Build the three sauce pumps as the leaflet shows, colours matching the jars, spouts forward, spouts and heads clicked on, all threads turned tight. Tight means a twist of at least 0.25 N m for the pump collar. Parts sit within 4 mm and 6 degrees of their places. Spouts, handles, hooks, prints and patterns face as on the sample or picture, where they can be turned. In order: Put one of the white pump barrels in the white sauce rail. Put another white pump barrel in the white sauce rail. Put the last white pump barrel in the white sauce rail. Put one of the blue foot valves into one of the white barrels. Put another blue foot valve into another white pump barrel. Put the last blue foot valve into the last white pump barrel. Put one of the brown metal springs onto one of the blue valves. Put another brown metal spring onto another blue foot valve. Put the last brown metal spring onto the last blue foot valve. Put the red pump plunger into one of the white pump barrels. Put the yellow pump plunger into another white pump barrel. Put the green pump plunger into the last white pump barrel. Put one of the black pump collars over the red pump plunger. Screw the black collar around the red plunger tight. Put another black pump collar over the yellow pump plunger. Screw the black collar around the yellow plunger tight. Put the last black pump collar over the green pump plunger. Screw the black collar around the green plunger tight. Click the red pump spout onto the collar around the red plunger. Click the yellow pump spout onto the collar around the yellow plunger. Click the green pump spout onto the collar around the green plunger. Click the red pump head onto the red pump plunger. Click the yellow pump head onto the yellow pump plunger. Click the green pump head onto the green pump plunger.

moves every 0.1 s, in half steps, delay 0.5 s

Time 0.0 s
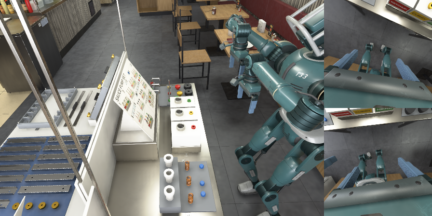C538 R588642504499600500487500599110e601601577 L588655449501600500487500599110e604611377

hold
B503499499
B511495497
B523490493
B534485490
B543481487
B549477486
B555475484
B558473483
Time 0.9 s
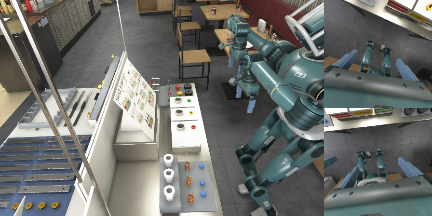C538 R586642505499600500488500599110e599601577 L585655450501600500488500599110e601611378

B559473482
B557474483
B554476484
B548478486
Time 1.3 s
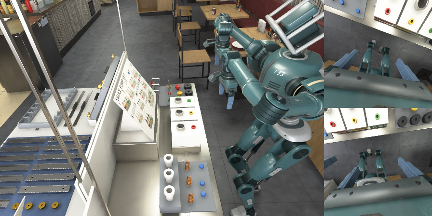C538 R567642515499600500492500600110e585601586 L564655460501600500492500600110e580611386

B540482488
B530486491
B520491494
B509496497
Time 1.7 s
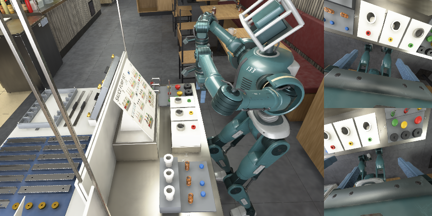C538 R542642529499600500497500600110e564601599 L536655475501600500497500600110e549611399

hold
hold
hold
hold
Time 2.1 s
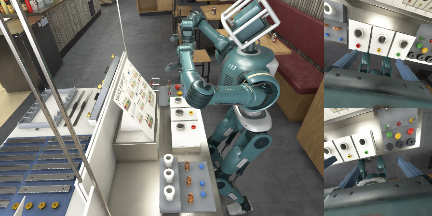C538 R527642539499600500501500600110e550601608 L519655485501600500500500600110e527611410

hold
hold
R497504512500502500460 L496506485500498500460
R491512528500506500460 L488516468500496500460
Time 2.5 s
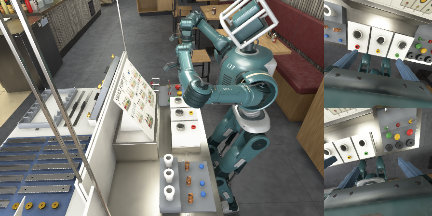C538 R526642539499600500501500600110e549601610 L519655485501600500501500600110e524611411

R486522551500512500460 L480530443500494500460
R481530569500516500460 L473540422500492500462
R476536580500518500460 L470546408500490500500
R474538586500518500460 L469548405500490500500
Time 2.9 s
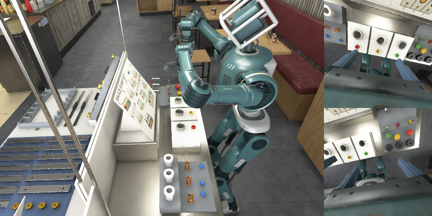C538 R526642539499600500501500600110e549601610 L518655485501600500500500600110e524611411

R474536586500518500460 L466548406498490499500e548530431
R475536584502520501460 L466548406498488499500
R480534571503520499466 L466548406499488502500
R484534554502518501500e529518514 L468548404499490502500
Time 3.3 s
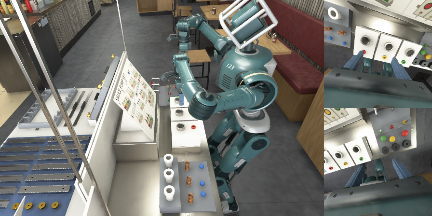C538 R522647551499600499510501599076e553607616 L514662471501600500495500600076e528616400

R488540540502514501500 L469548405498490499500
R491542532500510500500 L468548407498488499500
R494538520500506500500 L467550409499486502500
R496526507500504500500 L470552411499486502500
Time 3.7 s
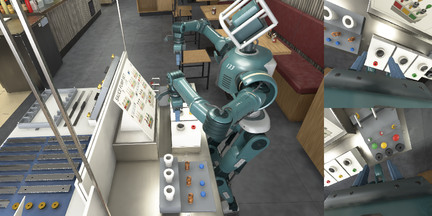C538 R516656572500600500526500596043e565619626 L506674448501600501486499599060e542625382

R500512500 L476556427500490500500
L484558448500494500500
L490546475
L497530491499498502500
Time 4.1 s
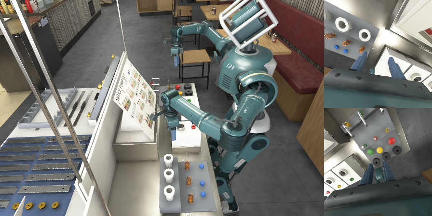C538 R514665579499600500534500594027e569623628 L499685428501600501477500597060e552631374

L498514499
hold
hold
L500500500
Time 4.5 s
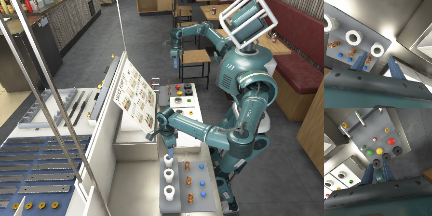C538 R514666579500600500535500594027e569623628 L496696416501600501472499596060e556635372

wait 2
L502514501
L501528503e493498503
L499532502e491502506
L499528502
L502522501
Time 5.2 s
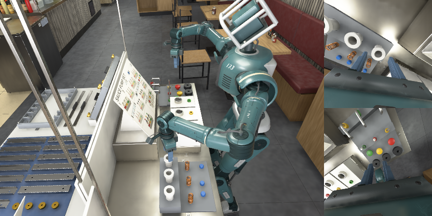C538 R514666579500600500535500594027e569623628 L496698416501600501471500596060e556636372

L500514500
L500506500
hold
hold
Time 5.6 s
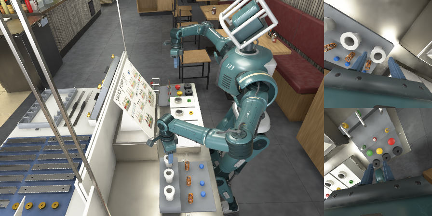C538 R514666579500600500535500594027e569623628 L495703416501600500471500596060e555636372

L500500500500500500460
L500500500500500500460
L500500500500500500460
L500500500500500500460
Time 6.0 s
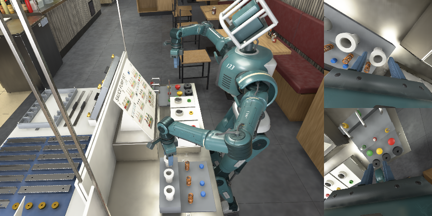C538 R514666579500600500535500594027e569623628 L496706416501600501471500596060e555637373

L500500500500500500460
L500500500500500500490
L500498500500500500490
L500484500500500500490
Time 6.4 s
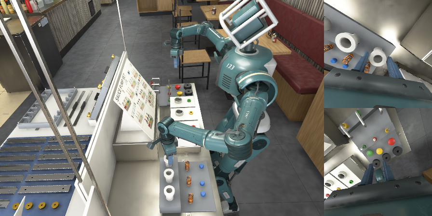C538 R514666579500600500535500594027e569623628 L496706416501600501471500596047e555637373

L500464500
L498438499
L499418502
L501410513499498497500
L504412527
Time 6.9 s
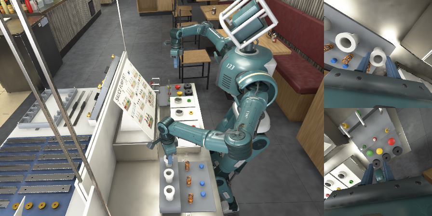C538 R514666579500600500535500594027e569623628 L496705416501600501471500596043e555637372

L508416549500500500500
L512418568e468466522
L515428582e461462530
L517436590
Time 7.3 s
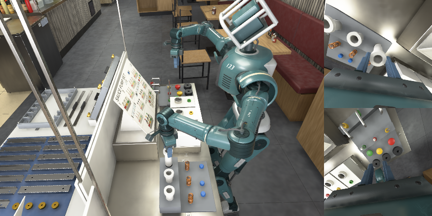C538 R514666579500600500535500594027e569623628 L496689417501600501471500596043e556633372

L518450596
L519462601
L520480607
L521490610
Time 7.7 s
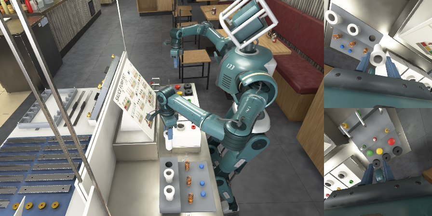C538 R514666579500600500535500594027e569623628 L498671430501600500471500596043e549626377

L521498610e448478571
L523500611
L523500611
L521500610
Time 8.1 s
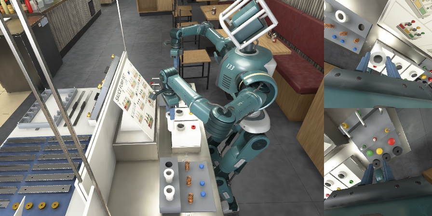C538 R514666579500600500535500594027e569623628 L501663449501600500471501596043e540621384

L521500610
L521498610
L521498610e479484601
L520500607e488484598
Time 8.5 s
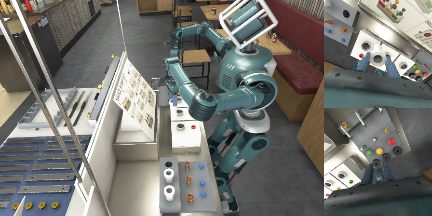C538 R514666579500600500535500594027e569623628 L506663476501600499471501596043e526616405

L520504597
L516510580
L508516549
L505518522
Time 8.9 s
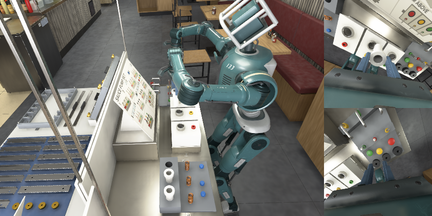C538 R514666579500600500535500594027e569623628 L510662497502600499471501596043e520615421

L501512506
hold
hold
hold
